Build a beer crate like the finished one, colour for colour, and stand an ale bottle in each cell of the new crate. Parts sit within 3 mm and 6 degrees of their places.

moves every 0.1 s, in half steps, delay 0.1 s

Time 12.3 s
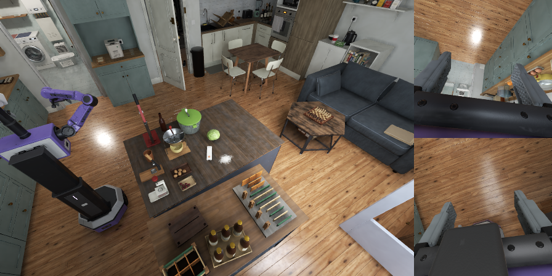C547 R159727587481584551594500534094e253697550 L063727536468584544419500441094e042696437

B528500500
B520500500
B511500500
B505500499
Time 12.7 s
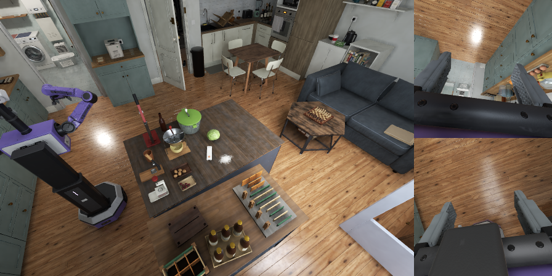C547 R154727597481584551594500534094e247697561 L058727546468584544419500441094e036696448

B504500495
B509500489
B516500483
B522500477
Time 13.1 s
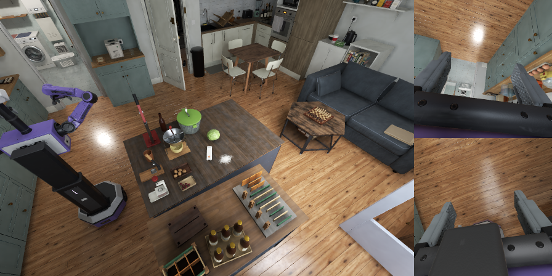C547 R156726597482584552595500532094e247697562 L059726548469584545418500443094e035696452

L497504512 B527499471
B532499465
R504500500 B537499461
B542498457
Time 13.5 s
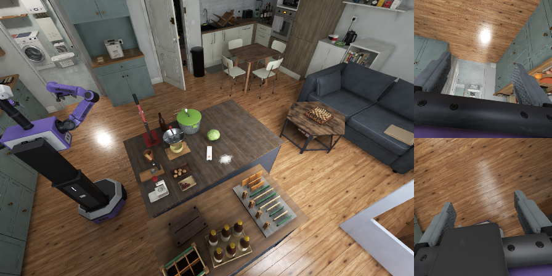C547 R161726610487584553597500524094e249697565 L061726570473584547413500450094e029696473

B547498450
B551498447
L500502507 B555497443
B559497437
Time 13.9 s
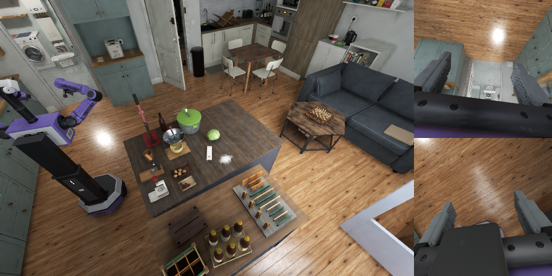C547 R174726626495584554600500509094e254697569 L068726602480584551407500464094e023696509

B562496434
B565496432
L504500500 B568495429
B571495427
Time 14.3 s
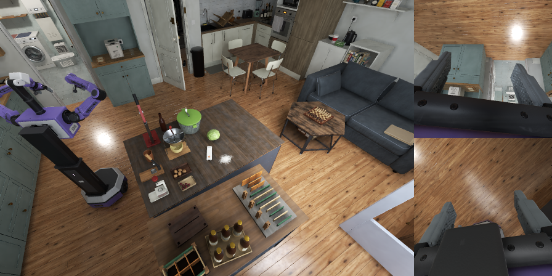C547 R195726645506584554599500489094e261697573 L086726642491584554401500483094e023696559

B572495425
L503500502 B573495424
R504500498 B575494422
B576494421
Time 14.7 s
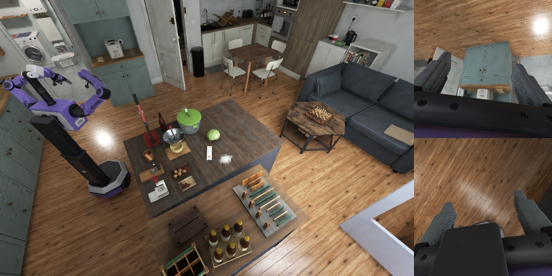C547 R222726662518584551594500467094e270697576 L116727684504584554400500506094e035696616

B575494422
B575494422
B575494423
B574494425
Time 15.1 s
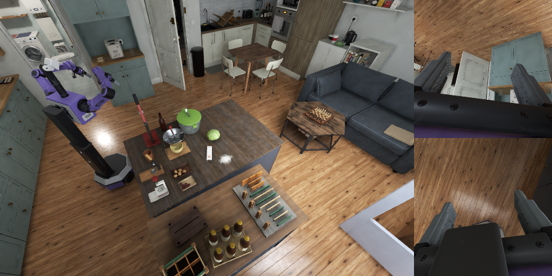C547 R254726672530584545584500445094e280698577 L156727718516584552404500530094e062696672

B571494426
B570494428
B568495431
B565495434
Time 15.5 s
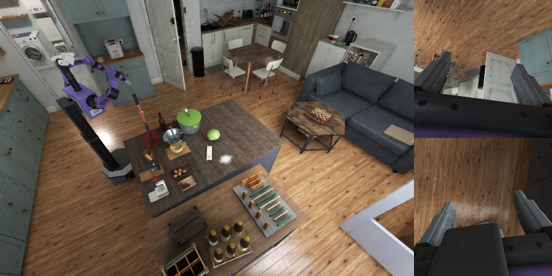C547 R286726674539584538569500428094e290698575 L201727741528584547414500550094e099696718

R501500498 B561495436
B558496441
B554496447
B550497450
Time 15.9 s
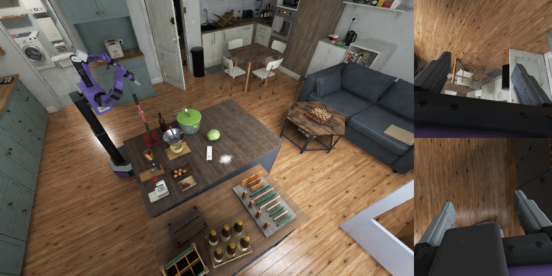C547 R313727670546584529554500416094e298698572 L242727752536584541425500566094e139696750

B546497455
R497498498 B542498461
B537498466
B531498472
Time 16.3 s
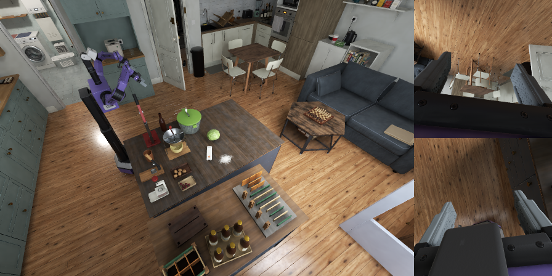C547 R332727663549584522541500409094e303698569 L274727755541584535435500576094e173696769

L494498498 B526499478
R496498500 B520499485
L493498500 B515499489
B509499492
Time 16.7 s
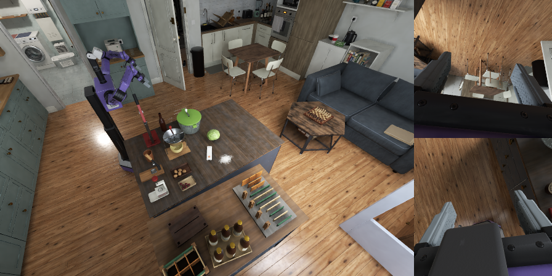C547 R342727659551584519534500406094e306697567 L291727755544584532441500581094e193696777

B504499497
B502499499
B504499499
B508499498
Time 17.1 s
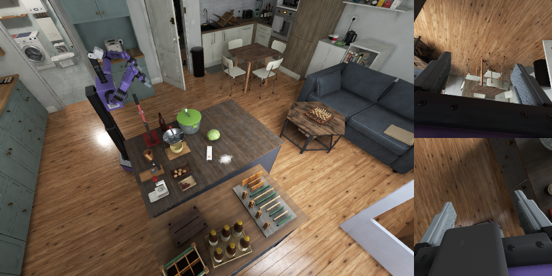C547 R343726659551584518534500406094e308697568 L293726756544584532441500581094e196696778

B512499499
B516499502
B519500505
B522500506
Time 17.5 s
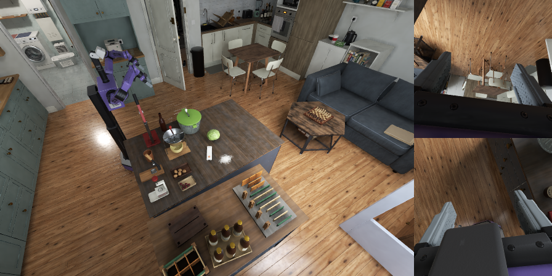C547 R348726660551584518532500405094e311697568 L299726757545584531443500582094e202696781

B525500506
B529500507
B532500509
B536501510
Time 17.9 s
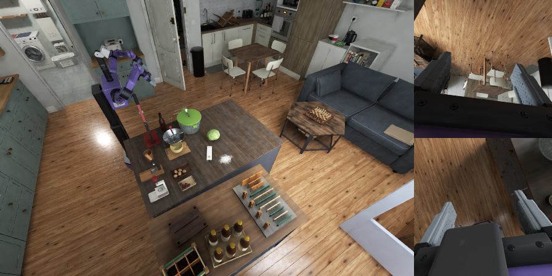C547 R358726665552584518532500405094e320697573 L309726762545584531443500582094e212696786

B539501509
B542501508
B545501506
B548501506
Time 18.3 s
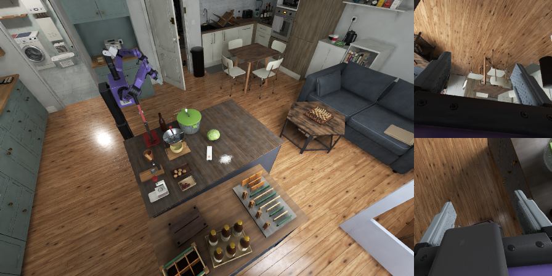C547 R373726673551584518533500405094e335697581 L324726770545584531442500582094e226696793

B550502505
B553502505
B556502503
B558502500
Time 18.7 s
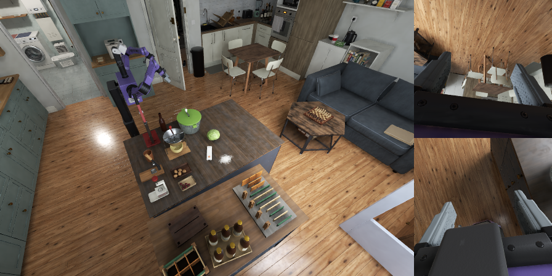C547 R393726684551584518534500406094e355697591 L342726781544584532442500581094e244696802

B560501499
B563501498
B565501498
B567501499
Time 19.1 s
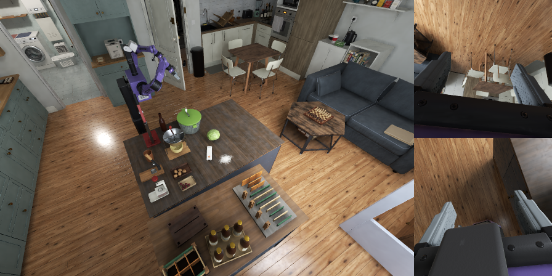C547 R416726697551584519534500406094e378697603 L365726793544584532441500581094e266696814

B569501498
B571501498
B572501498
B573501498
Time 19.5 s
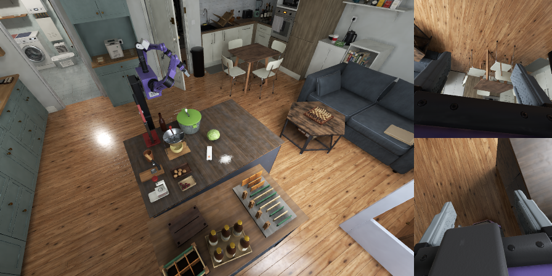C547 R442726711551584519534500406094e404697617 L392726807544584532441500581094e292696828

B574500498
B575500498
B576500499
B577500500
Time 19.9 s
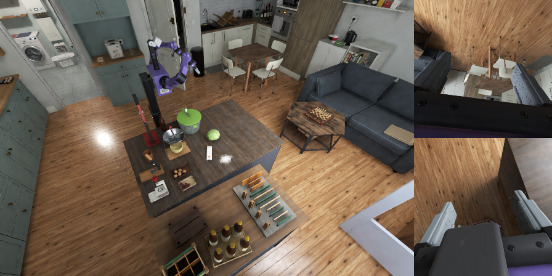C547 R471726725551584518534500406094e432697632 L420726822544584532442500581094e321696843

B577500499
B578500500
B578500500
B578500500
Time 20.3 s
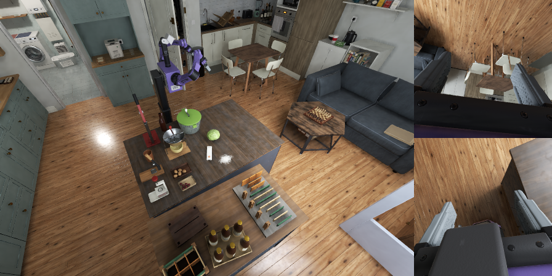C547 R500726741551584518534500406094e461697647 L450726837544584532442500581094e350696858

B578500500
B578500500
B577500500
B577500500
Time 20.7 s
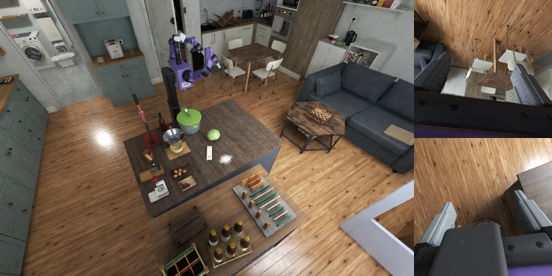C547 R530726756551584518534500406094e491697663 L479726853544584532442500581094e379696874

B576500500
B575500500
B574500500
B573500500
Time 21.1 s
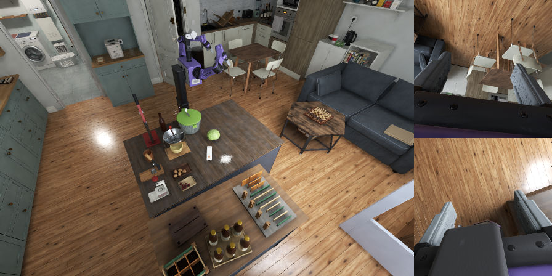C547 R559726771551584518534500406094e520697678 L508726868544584532442500581094e408696889

B571500500
B570500500
B568500500
B566500500
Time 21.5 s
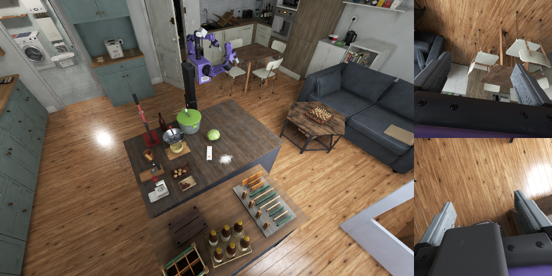C547 R586726785551584518534500406094e547697692 L535726882544584532442500581094e436696903

B564500500
B563500500
B560500500
B557501500
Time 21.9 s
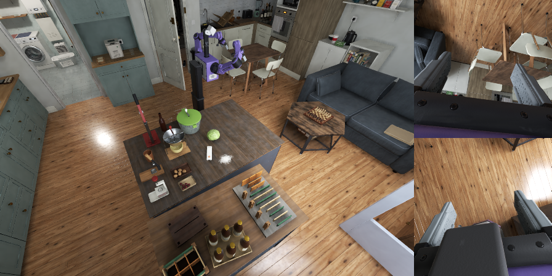C547 R610726798551584518534500406094e571697705 L559726894544584532442500581094e460696916

B555501500
B553500499
B550500498
B547500499
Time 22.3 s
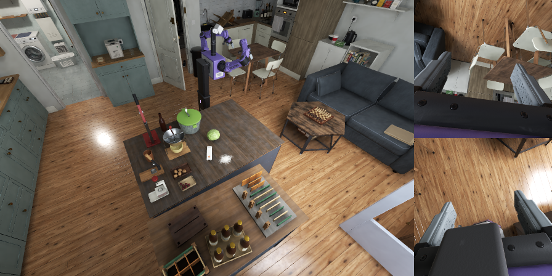C547 R630726809551584518534500406094e593697716 L580727905544584532442500581094e481696927

B544500500
B541500500
B538500500
B535500500
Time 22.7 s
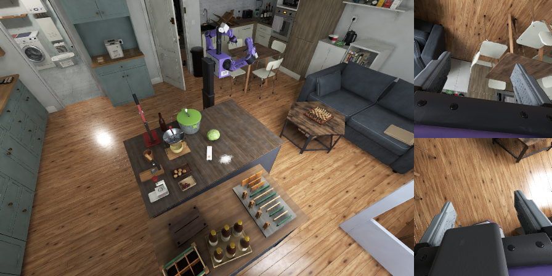C547 R647727818551584518534500406094e609697725 L596727914544584532442500581094e498696936

B531500500
B528500500
B525500500
B521500500
